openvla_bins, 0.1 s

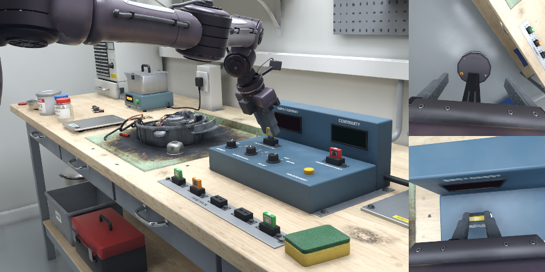R 172 -18 1263, 41 80 44, 53 18 -83, 28. L -392 -209 1039, 6 97 25, 97 0 -23, 110. Camera 1312, -6 -97 -25

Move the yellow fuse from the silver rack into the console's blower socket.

128 128 128 128 128 128 34 128 128 128 128 128 128 255
